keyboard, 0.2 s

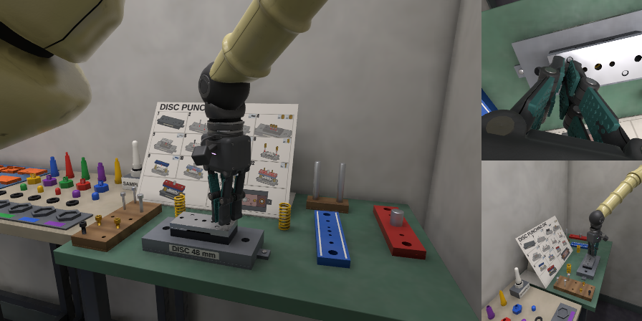R -26 232 525, 1 100 1, -68 0 73, 7. Base. Camera 1114, 0 24 97, 100 0 0

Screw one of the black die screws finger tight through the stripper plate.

> f4 x7
